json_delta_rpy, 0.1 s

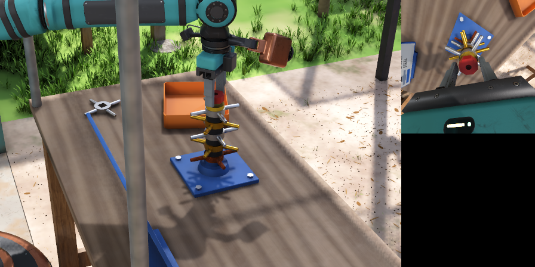R 682 -285 215, 0 0 -100, 75 66 0, 49. Camera 103 -1528 951, 34 78 -52, 92 -40 1

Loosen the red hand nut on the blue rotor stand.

{"arm": {"position": {"x": 0.0, "y": 0.4, "z": -0.3}, "rotation": {"roll": 0.1, "pitch": 0.0, "yaw": -12.0}}}
